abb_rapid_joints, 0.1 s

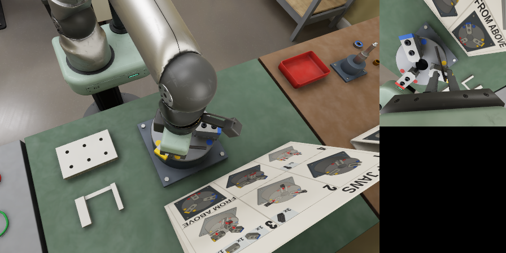R joints -18 19 -9 93 2 69 -43, 531 96 151, -3 -3 -100, 80 -60 0, 22. Torso joints 430. Base. Camera 692 3 618, -36 27 -89, 45 89 9
MoveAbsJ [-18.4,19.3,-8.6,93.3,1.6,69.4,-43.1], vmax, fine, tool0;
g_MoveTo 22.0;
Set_torso [429.8];
Set_base [0.0,0.0,0.0];

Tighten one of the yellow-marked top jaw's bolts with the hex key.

MoveAbsJ [-17.0,19.1,-7.0,93.4,0.7,69.2,-52.2], vmax, fine, tool0;
g_MoveTo 0.0;
Set_base [0.0,0.1,0.0];
